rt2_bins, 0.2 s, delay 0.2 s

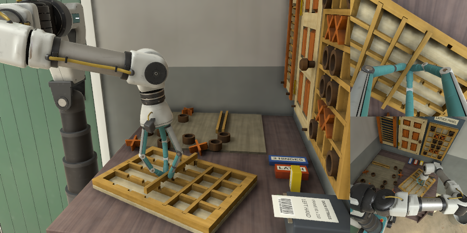R 454 -405 52, 10 4 -99, -88 48 -7, 5, tips 0 -12 199, 6 6 197, -5 6 197. Base. Camera 600 -1120 458, -15 93 -32, 99 14 -4

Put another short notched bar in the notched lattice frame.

0 128 128 126 128 128 128 255 128 128 128 128 128 128 128 128 128 128 128 128
